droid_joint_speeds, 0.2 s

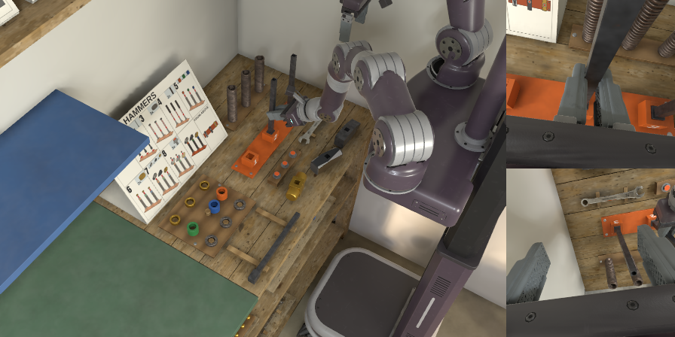R joints 16 18 10 119 0 32 -16, 379 -281 392, 0 0 -100, 0 100 0, 94. L joints -45 77 29 62 -128 48 -11, 520 -89 127, 83 -1 -56, 0 -100 0, 14. Torso joints 889. Base. Camera -85 1027 1452, 32 -53 -79, -85 -53 1

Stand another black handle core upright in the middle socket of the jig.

[0.00, 0.00, 0.00, 0.00, 0.00, 0.00, 0.00, 0.00, 0.00, 0.02, -0.01, -0.01, 0.01, -0.01, -0.02, 0.70, 0.000, 0.000, 0.000, 0.00]
